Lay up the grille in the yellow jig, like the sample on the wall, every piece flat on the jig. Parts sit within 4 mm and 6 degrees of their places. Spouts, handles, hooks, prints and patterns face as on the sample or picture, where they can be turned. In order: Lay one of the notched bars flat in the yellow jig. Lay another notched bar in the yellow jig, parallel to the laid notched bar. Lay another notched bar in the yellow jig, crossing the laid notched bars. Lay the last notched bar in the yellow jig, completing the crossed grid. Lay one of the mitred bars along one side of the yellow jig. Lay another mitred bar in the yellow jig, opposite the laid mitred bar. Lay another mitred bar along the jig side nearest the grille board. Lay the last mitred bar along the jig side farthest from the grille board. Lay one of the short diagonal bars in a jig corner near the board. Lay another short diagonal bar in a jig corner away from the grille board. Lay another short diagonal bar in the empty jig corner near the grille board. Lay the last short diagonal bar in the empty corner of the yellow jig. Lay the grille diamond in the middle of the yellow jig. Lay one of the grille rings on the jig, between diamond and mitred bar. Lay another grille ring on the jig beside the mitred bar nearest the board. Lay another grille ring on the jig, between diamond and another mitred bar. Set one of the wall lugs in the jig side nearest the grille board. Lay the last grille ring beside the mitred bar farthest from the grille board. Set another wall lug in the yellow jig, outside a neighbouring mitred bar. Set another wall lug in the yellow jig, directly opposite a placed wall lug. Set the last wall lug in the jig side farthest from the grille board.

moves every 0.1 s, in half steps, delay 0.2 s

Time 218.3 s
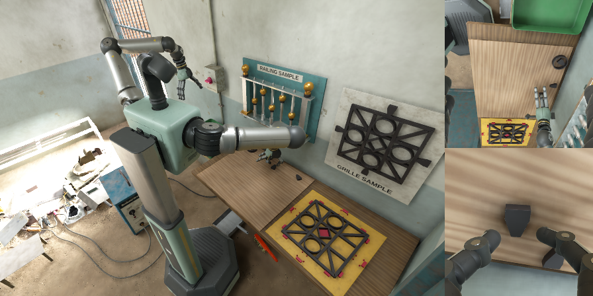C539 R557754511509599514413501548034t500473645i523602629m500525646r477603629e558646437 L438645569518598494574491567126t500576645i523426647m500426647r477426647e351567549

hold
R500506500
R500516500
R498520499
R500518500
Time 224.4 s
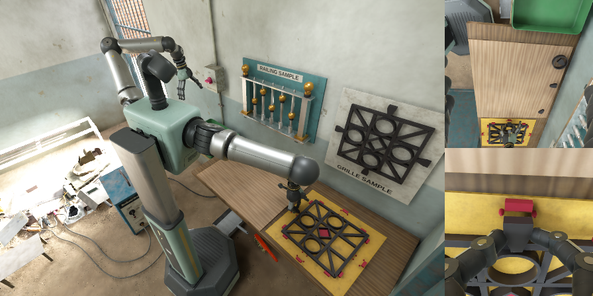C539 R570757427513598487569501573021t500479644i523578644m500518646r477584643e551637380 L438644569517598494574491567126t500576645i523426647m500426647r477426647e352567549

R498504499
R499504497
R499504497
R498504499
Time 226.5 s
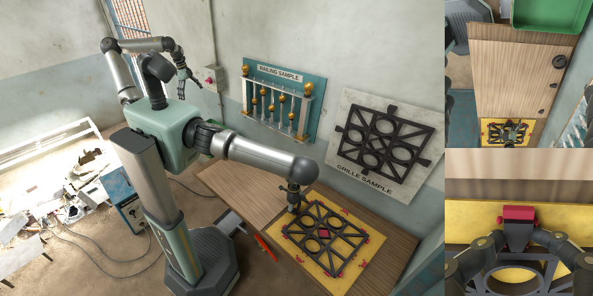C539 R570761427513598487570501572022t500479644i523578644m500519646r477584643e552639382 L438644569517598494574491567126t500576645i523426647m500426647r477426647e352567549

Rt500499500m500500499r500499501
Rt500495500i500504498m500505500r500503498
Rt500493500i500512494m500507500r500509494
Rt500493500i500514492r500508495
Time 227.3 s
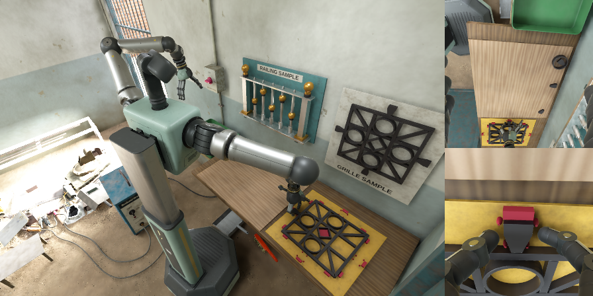C539 R570761427513598487570501572038t500471644i523594636m500526646r477594636e552639382 L438645569518598494574491567126t500576645i523426647m500426647r477426647e352567549

R498486499
R498478499t500502500
R498470499i500502499r500504496
R498466499r500504496
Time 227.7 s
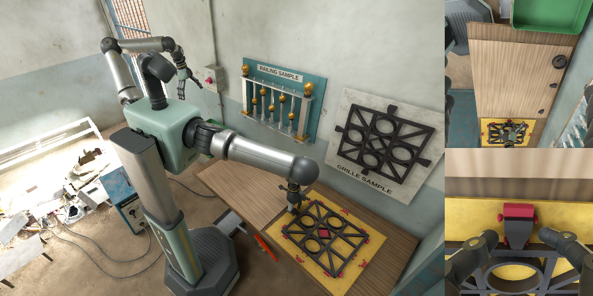C539 R570759427513598487570501572038t500471645i523601630m500526646r477598634e551639381 L438645569517598494574491567126t500576645i523426647m500426647r477426647e352567549

R498470499
R496480500
hold
R498496499
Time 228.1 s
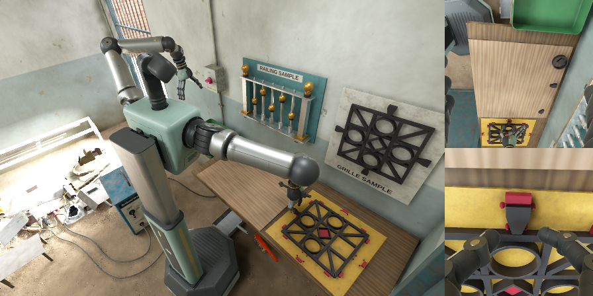C539 R570753427513598487570501572037t500472645i523603629m500526646r477598633e550636379 L438644569518598494574491567126t500576645i523426647m500426647r477426647e352567549

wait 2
Rt500502500i500497502m500499501r500502498
Rt500517501i500481514m500496503r500486510
Rt500536500i500449526m500491507r500457522
Rt500554492i500429525m500486508r500437522
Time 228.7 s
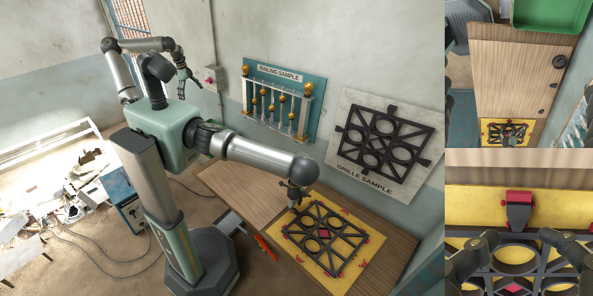C539 R570753426513598487570501572036t500473645i523601631m500526647r477597634e550636379 L438645569517598494574491567126t500576645i523426647m500426647r477426647e352567549

Rt500554485i500424514r500428513
Rm500490502r500449504
Rm500491500r500470499
Rt500517488m500487499r500487498
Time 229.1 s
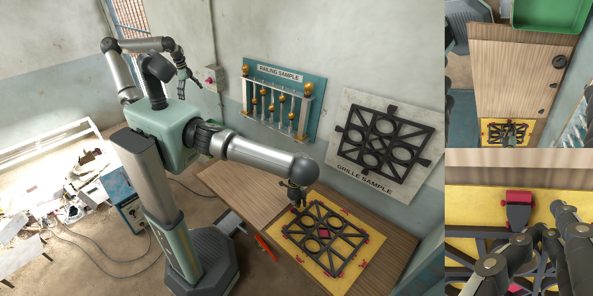C539 R570753426513598487570501572000t500516645i523529657m500526657r477532658e550636379 L438645569517598494574491567126t500576645i523426647m500426647r477426647e352567549

Rt500508493i500492494m500480494r500489493
Rt500493500i500493480m500476479r500492479
Rt500483501i500495462m500478461r500495462
Rt500481500i500505462m500486456r500505462
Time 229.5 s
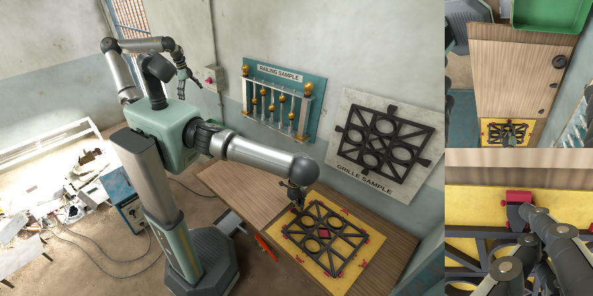C539 R570753426513598487570501572000t500519644i523507653m500528657r477507653e550636379 L438644569518598494574491567126t500576645i523426647m500426647r477426647e352567549

Rt500483502i500509475m500487463r500509475
Rt500491500m500492479
Rt500493501i500505497r500505497
Ri500503497m500500496r500503497
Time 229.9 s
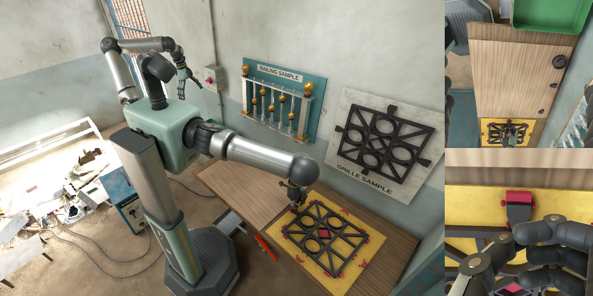C539 R570753427513598487570501572000t500503643i523507613m500513614r477507613e550636379 L438644569518598494574491567126t500576645i523426647m500426647r477426647e352567549

R496494502t500497502i500502497m500499496r500502497
R495484508501498498500
R491476522499494497500t500500501m500499499
R481472545496486495500i500500499m500499499
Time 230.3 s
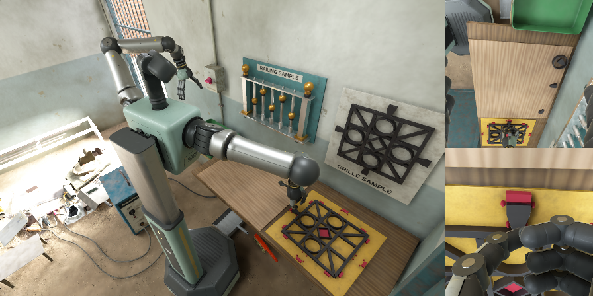C539 R570752427513598487570501572000t500499644i523511609m500513610r477511609e550636379 L438644569517598494574491567126t500576645i523426647m500426647r477426647e352567549

R471472574494476494500t500501500
R463478597493470493500
R459484611492466490500t500501500m500499500
R457492619493462489500m500499500e532524626
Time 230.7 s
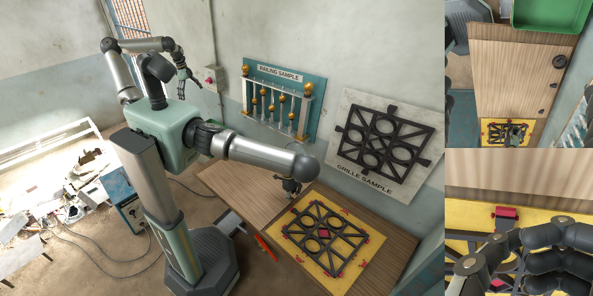C539 R566747439518597486560500580000t500499645i523511608m500512609r477511609e553637384 L438644568517598494574491567126t500576645i523426647m500426647r477426647e352567549

R457496619495462490500e526504643
R458498617496464488500e519482655
R458498617496464488500e505468666
R462498618496464488500e490472656
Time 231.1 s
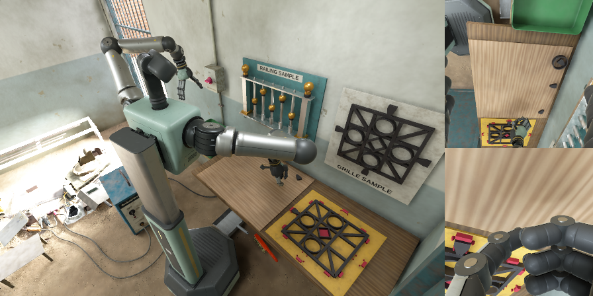C539 R557745465529595489535501594000t500500645i523511608m500512608r477511609e559642410 L438645569517598494574491567126t500576645i523426647m500426647r477426647e352567549

R464498619497462489500e475486640
R463500616500464488500e465484629
R465498617500464488500e457490619
R469498618500464488500e454500601
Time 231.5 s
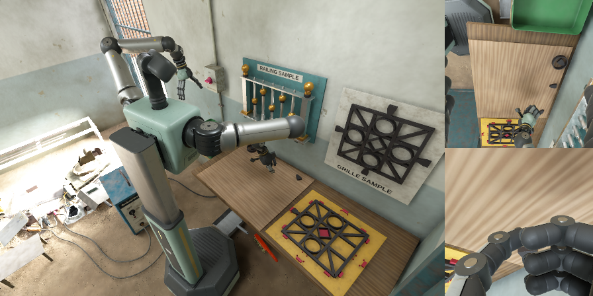C539 R550745491540592496508501600000t500500645i523511608m500511608r477511609e558637443 L438645569518598494574491567126t500576645i523426647m500426647r477426647e352567549

R468500616502464489500e452508585
R469498618503464488500
R471498619505464489500
R474500618505464489500
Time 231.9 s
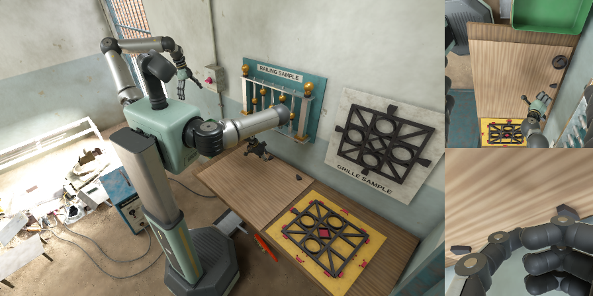C539 R543745518547588508481501598000t500500645i523511608m500511608r477511609e548636465 L438644569518598494574491567126t500576645i523426647m500426647r477426647e351567549

R476500619505462489500
R477502617506464490500
R479508614506466490500
R481514599507470493500
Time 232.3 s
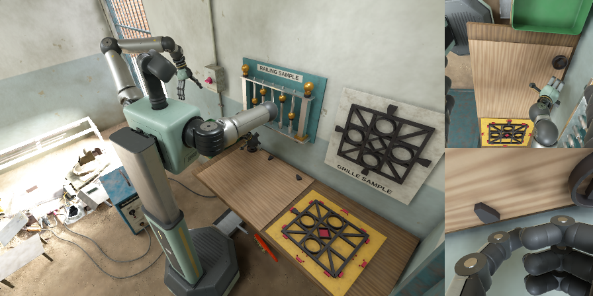C539 R538746545550583523456502590000t500500645i523511608m500511608r477511609e537638479 L438645569518598494574491567126t500576645i523426647m500426647r477426647e351567549

R485518580506474494500
R491522556505482496500
R494524532504488498500
R497520512
